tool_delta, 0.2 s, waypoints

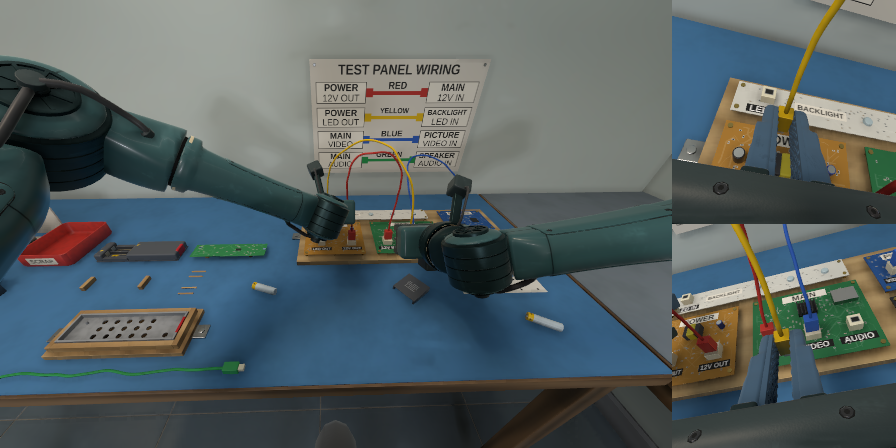R 149 280 386, -3 45 89, 100 0 3, 12. L -20 304 507, -1 46 89, 100 -1 2, 12. Base. Head 0 34. Camera 1183, 0 56 83, 100 0 0

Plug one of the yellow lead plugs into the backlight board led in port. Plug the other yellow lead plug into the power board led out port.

R500500500500500500488 L499500500500500500488
